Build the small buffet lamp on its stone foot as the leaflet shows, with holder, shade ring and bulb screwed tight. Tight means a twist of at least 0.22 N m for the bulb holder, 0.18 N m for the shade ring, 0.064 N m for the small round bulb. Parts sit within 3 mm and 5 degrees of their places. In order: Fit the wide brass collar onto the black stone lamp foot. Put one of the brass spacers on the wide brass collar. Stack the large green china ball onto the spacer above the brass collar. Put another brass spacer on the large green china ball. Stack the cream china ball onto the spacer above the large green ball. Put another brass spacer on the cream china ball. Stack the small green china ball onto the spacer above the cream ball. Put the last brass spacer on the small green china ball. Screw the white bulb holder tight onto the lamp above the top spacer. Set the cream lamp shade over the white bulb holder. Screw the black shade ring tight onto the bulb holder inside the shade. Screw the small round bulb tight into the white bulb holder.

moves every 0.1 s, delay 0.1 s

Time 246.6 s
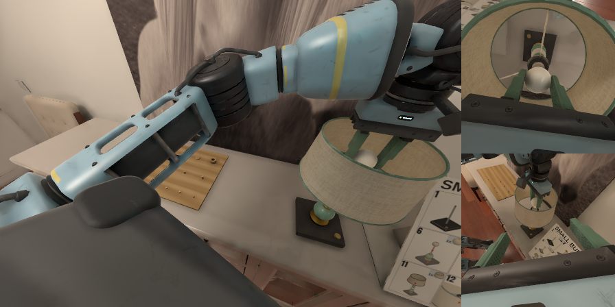C541 R601511259459556573571469563110e629548182 L568559310500600500411500546043e494523319 E535541

L501500501501551501500
L501500501500552500500
L501500501500548500500
L501500501501530500500
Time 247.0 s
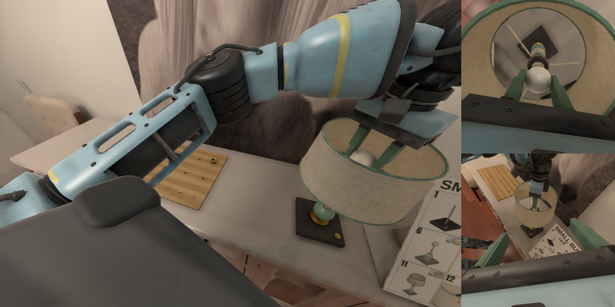C541 R601511259459556573571469563110e629548182 L568559311500600500469500595043e494522319 E535541

L501500501501511500500
hold
hold
L501500501500499499510
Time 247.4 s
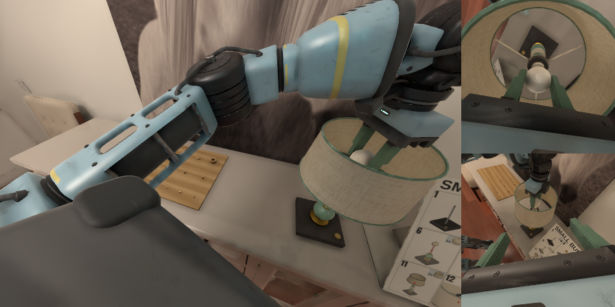C541 R601511259459556573571469563110e629548182 L568559311499600500496500600043e494523319 E535541

L501500501500496499500
L501500500500478500500
L501500499500459500500
L501500499500449500500
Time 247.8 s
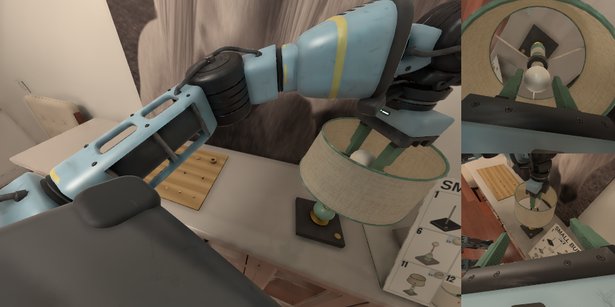C541 R601511259459556573571469563110e628548182 L568559311500600500482500598053e494522319 E535541

L500500500500448500500
L500500501500448500500
L500500501499448499500e497493500
L500500500499447499500
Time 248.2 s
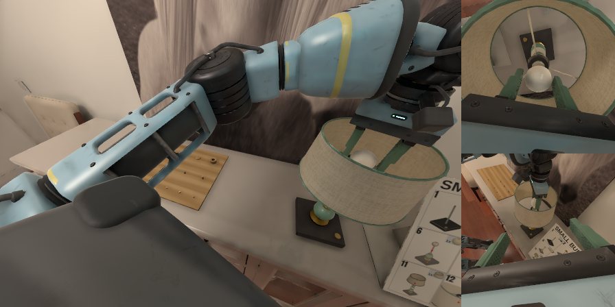C541 R601511259459556573571469563110e628548182 L569559311499600500419499559053e494521318 E535541

L499500500500448500500
L500500500500448500500
L500500500500448500500
L500500500499448499500
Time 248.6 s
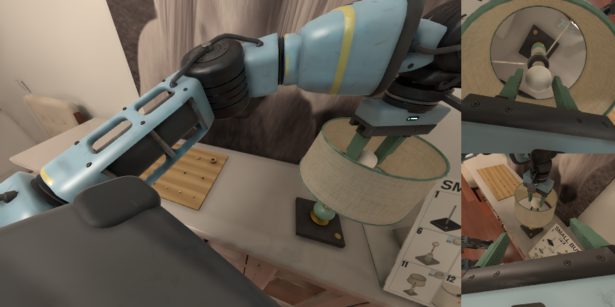C541 R601511259459556573571469563110e628548182 L568559311500600500401500484053e493518318 E535541

L500500500499448499500
L500500500500449500500
L500500500500448500500
L500500500500448500500e498491497
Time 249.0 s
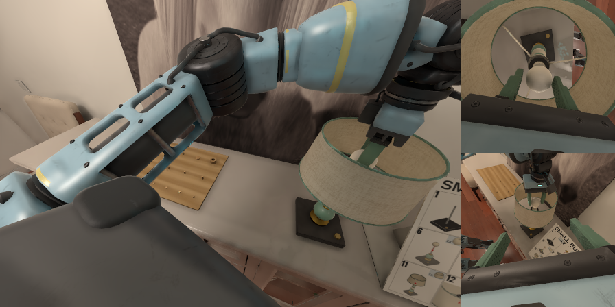C541 R601511259459556573571469563110e629548182 L568559311500600500441500419053e492516317 E535541

L500499500499448500500
L500499500499449500500
L501500500500448499500
L501500500500448500500
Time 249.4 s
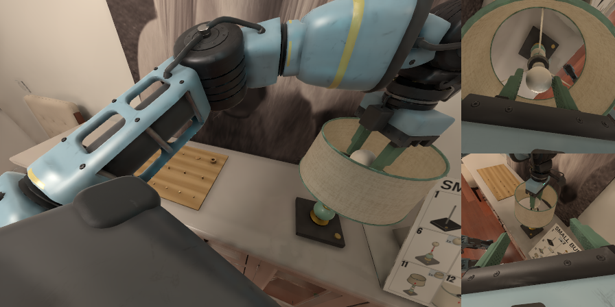C541 R601511259459556573571469563110e628548182 L568559311500600500515500401053e492513316 E535541

L500501500500448500500
L500500500500448500500
L499500500500452500500
L500500500500470500500
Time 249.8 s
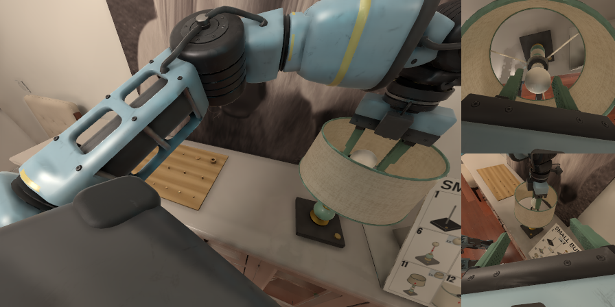C541 R601511259459556573571469563110e628548182 L568559311500600500580500441053e492511315 E535541

hold
L500500500500498500500
hold
hold
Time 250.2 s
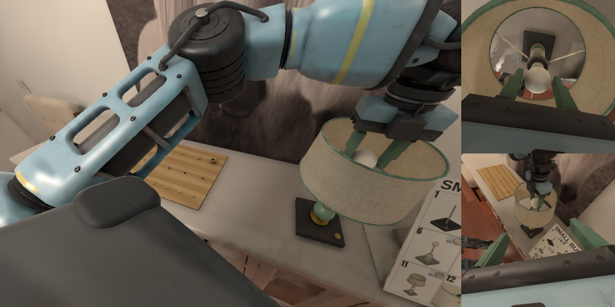C541 R601511259459556573571469563110e628548182 L568559311500600500593501464053e492510314 E535541

L500499500500501499488
L500499500500504500500
L499500500500522500500
L500501499500541500496e500503502
L500501499500550500500
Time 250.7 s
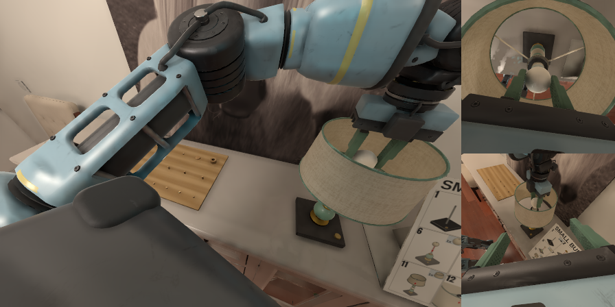C541 R601511259459556573571469563110e628548182 L568559311500600500588500452043e491510315 E535541

L499501500500551501500
L499501500501552501500
L499501500501552500500
L499501500501552500500
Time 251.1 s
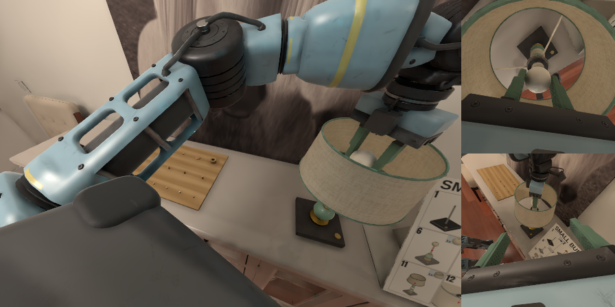C541 R601511259459556573571470563110e628548182 L568559311500600500530500405043e492513316 E535541

L499501500501552501500
L499501501501551501500
L499501501501551501500
L499501501501552500500
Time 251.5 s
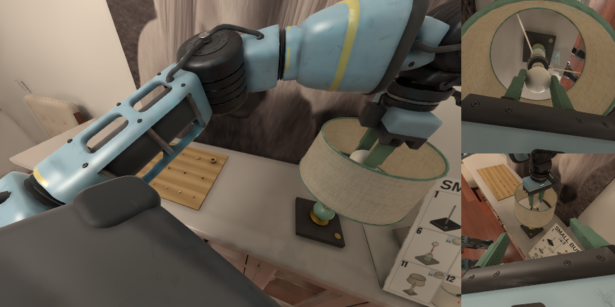C541 R601511259459556573571469563110e628548182 L568559310500600500455500411043e492516317 E535541

L499501501500552500500
L499501501500551500500
L499501501501551500500e500501501
L500501502501551500500
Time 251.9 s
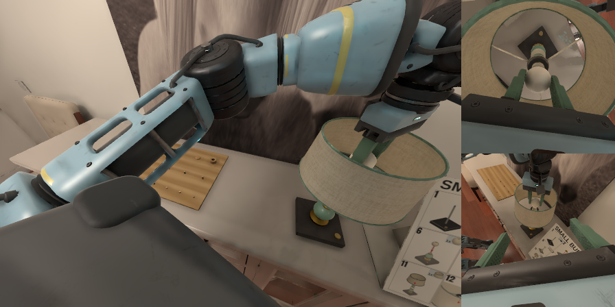C541 R601511259459556573571469563110e628548182 L568559310500600500405500468043e493519318 E535541

L500501502501552500500
L500501502501552500500
L500501502501552500500
L500501501501551500500
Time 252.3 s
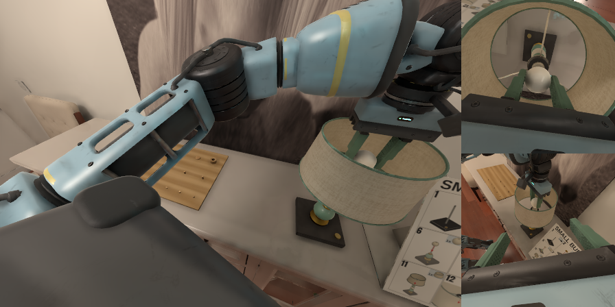C541 R601511259460556573571469563110e629548182 L568559310500600500410500544043e493520319 E535541

L500501501501551501500
L501501501501552501500
L501501501501548500500
L501501501501530500500
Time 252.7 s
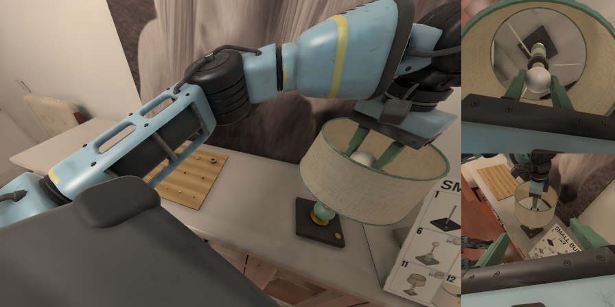C541 R601511259459556573571469563110e629548182 L568559310500600500466500594043e494522319 E535541

hold
hold
hold
L501501501501500500510
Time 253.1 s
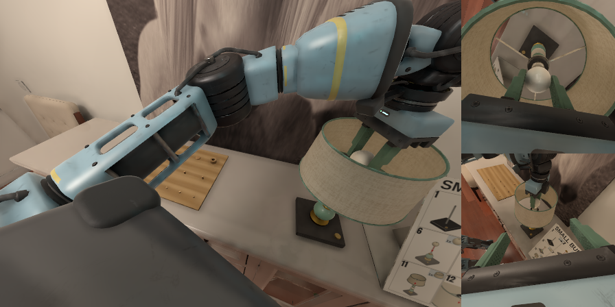C541 R601511259459556573571469563110e629548182 L568559310500600500492500600043e494523319 E535541

L501501501500496500500
L501500500500478500500
L500500499500459499500
L500499499500450499500
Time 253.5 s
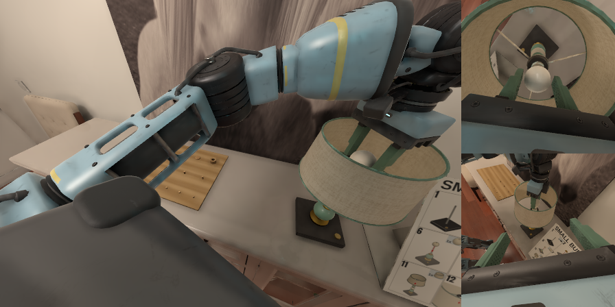C541 R601511259459556573571470563110e628548182 L568559310500600500471500596053e494523319 E535541

L500500500500448500500e497494499
L500500500500448500500
L500500500500448500500
L500499500499448500500
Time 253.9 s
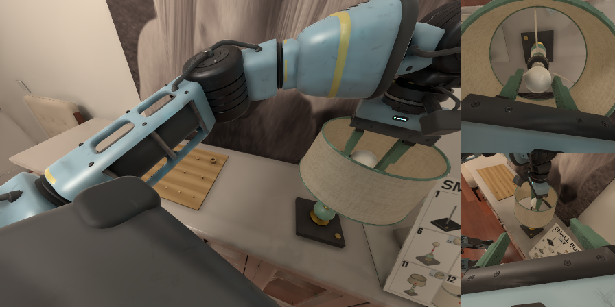C541 R601511259459556573571469563110e628548182 L568559310500600500412500548053e493520319 E535541

L500500500499449499500
L500500500500448499500
L500500501500448500500
L500500500499448500500e498493498
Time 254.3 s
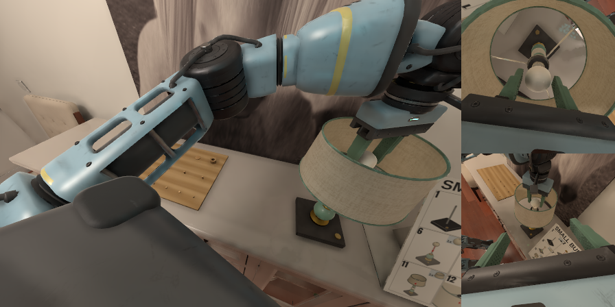C541 R601511259459556573571469563110e628548182 L568559310500600500404500473053e493519318 E535541

L500500500499448500500
L500500500500448500500
L500501500500448500500
L501500500500449499500
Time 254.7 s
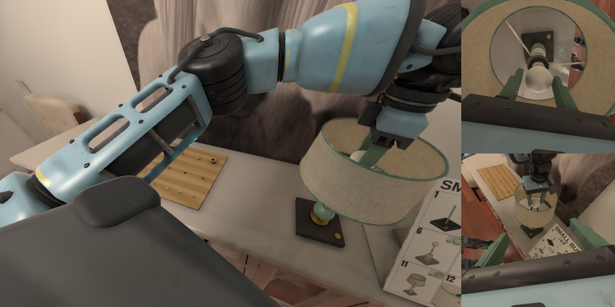C541 R601511259459556573571470563110e628548182 L568560311500600500451500413053e492517318 E535541

L500500500500449499500
L500500500499448500500
L500499500499448500500e499492497
L500500500500449500500
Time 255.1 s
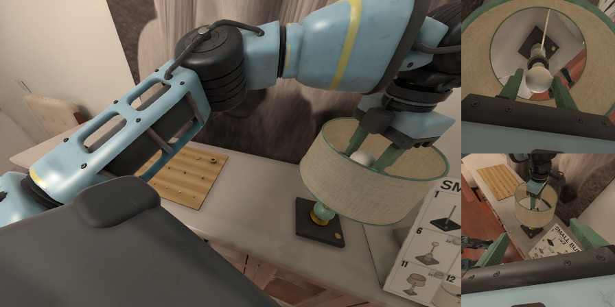C541 R601511259459556573571469563110e629548182 L568560311500600500526500403053e492514317 E535541

L500500500500449500500
L500501500499448500500
L500500500500452500500
L500499500500470500500
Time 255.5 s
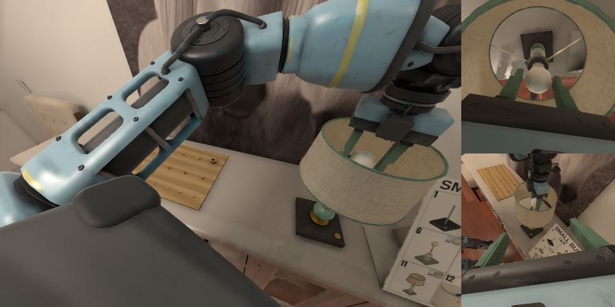C541 R601511259459556573571469563110e628548182 L568560311500600500586500449053e492512316 E535541

hold
hold
L500500500500500500500
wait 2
L500500500500500500488
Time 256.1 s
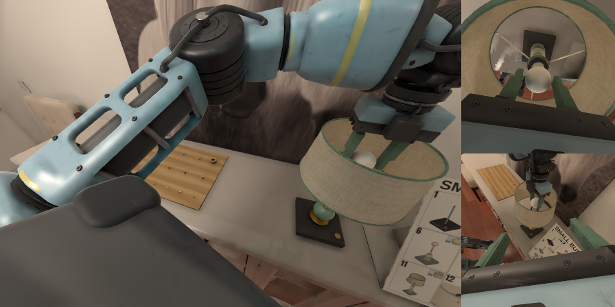C541 R601511259459556573571469563110e628548182 L568560311500600500594500465053e492511315 E535541

L500500500500504500500
L500500500500521500500
L500501500500539500500
L500501500500548500500e499504502
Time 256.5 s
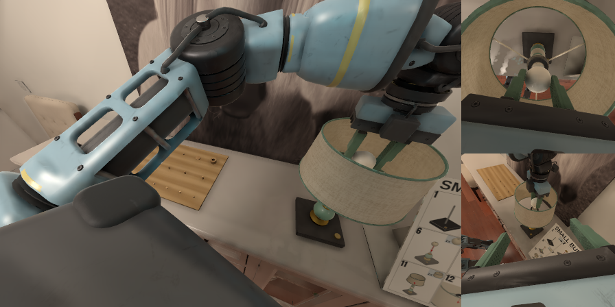C541 R601511259459556573571469563110e628548182 L568560311500600500584500446043e492511315 E535541

L500501500501550500496
L500501500501550500500
L500501501500550500500
L500501501500550500500
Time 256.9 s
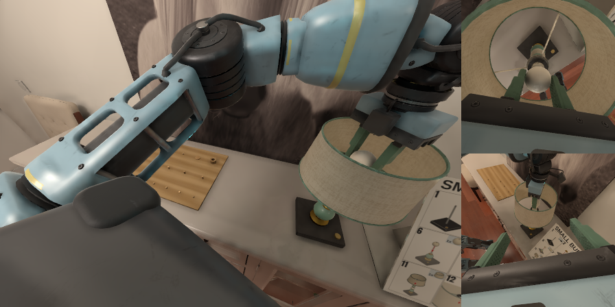C541 R601511259459556573571469563110e628548182 L568559310500600500525500403043e492513316 E535541

L500501501501550500500
L500501501501550500500
L499501501501550500500
L499501501501550500500
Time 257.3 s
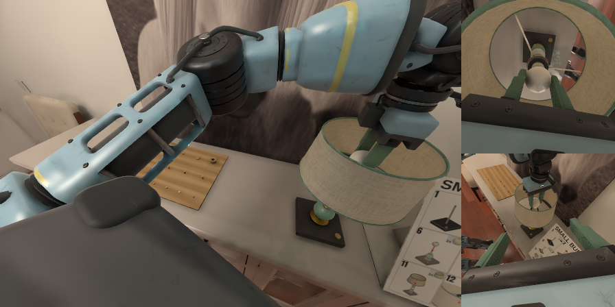C541 R601511259459556573571469563110e628548182 L568559310500600499452500412043e492516318 E535541

L500501501501550500500
L500501501501550500500
L500501501501550500500
L500501501501550500500e499502501
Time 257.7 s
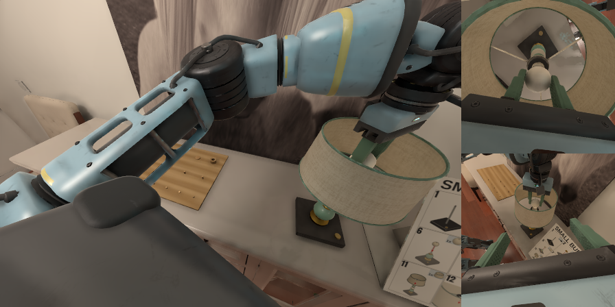C541 R601511259459556573571469563110e628548182 L568559310500600500405500469043e493519318 E535541

L500501501501550500500
L500501501501550500500
L500501501500550500500
L500501501500550500500
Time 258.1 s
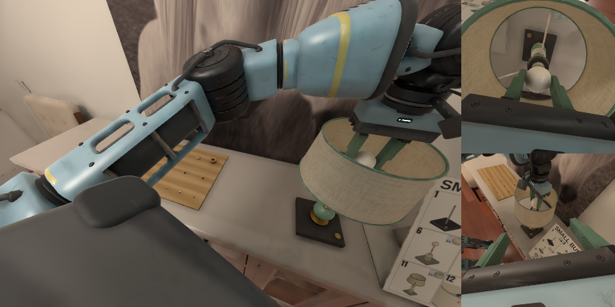C541 R601511259459556573571469563110e628548182 L568560310500600500409500542043e493520319 E535541

L500501501501548500500
L500501501501540500500
L500501501500531500500
L500501501500522501500
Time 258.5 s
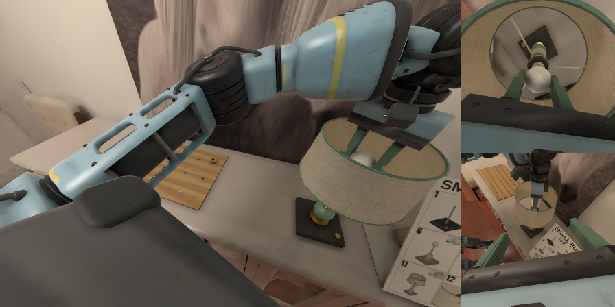C541 R601511259459556573571469563110e628548182 L568560310500600500453500588043e493522319 E535541

L500501501501515501500
L500501501501508500500
hold
hold
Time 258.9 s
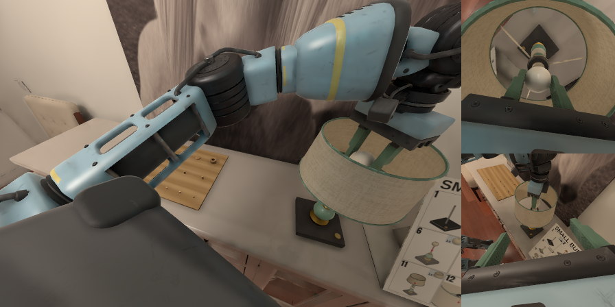C541 R601511259459556573571469563110e628548182 L568560311500600500471500596043e494523319 E535541

L500501501500500500515
hold
hold
hold
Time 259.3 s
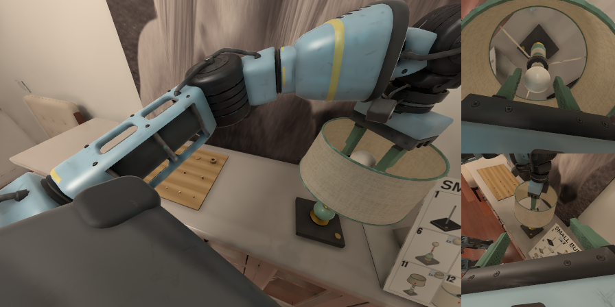C541 R601511259459556573571469563110e628548182 L568560311500600499471501596058e493523319 E535541

L500499499
hold
hold
hold
L500488499501500500500
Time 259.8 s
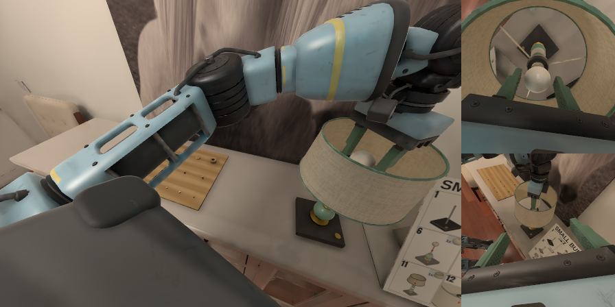C541 R601511259459556573571469563110e628548182 L568560311500600500471500596058e493523319 E535541

L499476499501500498500
L497469498503500492500
L495469498505500487500
L492469499507500484500
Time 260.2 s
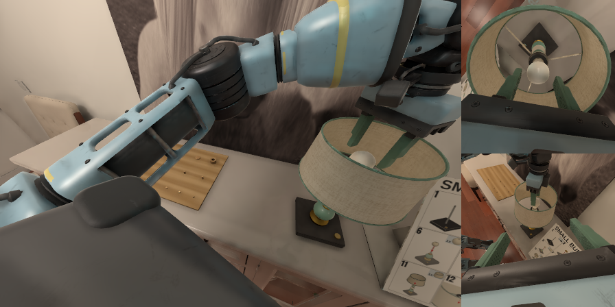C541 R601511259459556573571469563110e628548182 L568552310505600502471499596058e491519319 E535541

L489474500507499484503e469486515
L478479506507496485500
L466484514506493488500
L458491520505491491500
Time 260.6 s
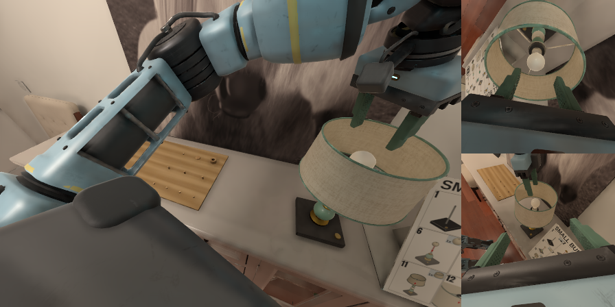C541 R601511259459556573571469563110e628548182 L562540311528595514468496595061e477513326 E535541

L454496523504490494504
L453499523503489495500
L453500523503489496500
L453500523503489496500
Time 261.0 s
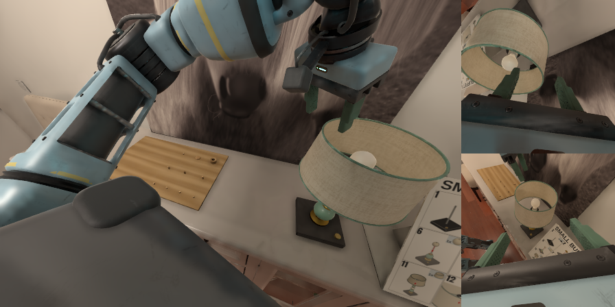C541 R601511259459556573571469563110e628548182 L543537320536590525454494588065e456514334 E535541

L454499523502489496504e451506504
L459499520502491496500e457506501
L466500516502492497500e464505499
L476500512502494498500e474503498
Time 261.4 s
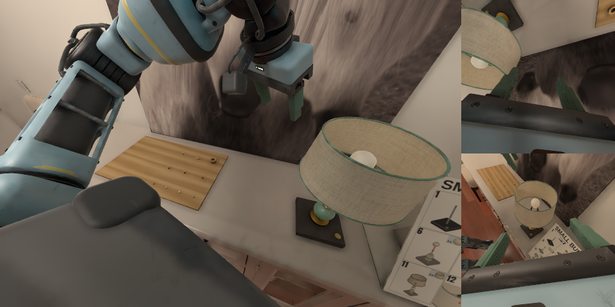C541 R601511259459556573571470563110e629548182 L523537329537586534440495580069e435517336 E535541

L484501508501496499500e484505499
L492500504
L498500502
hold
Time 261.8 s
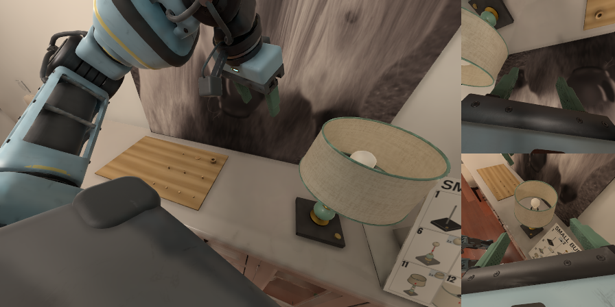C541 R601511259459556572571470563110e628548182 L515537333537585538435495576069e427519335 E535541

hold
hold
hold
hold
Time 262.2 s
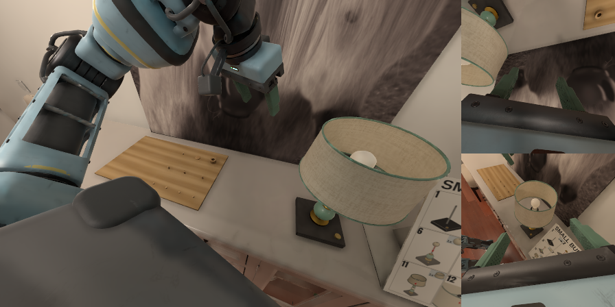C541 R601511259459556573571469563110e628548182 L515537333537585538435495576069e427519335 E535541

hold
hold
hold
hold
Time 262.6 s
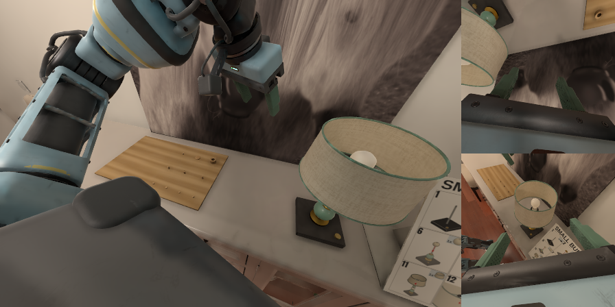C541 R601511259459556573571469563110e628548182 L515537333537585538435494576069e427519335 E535541

done
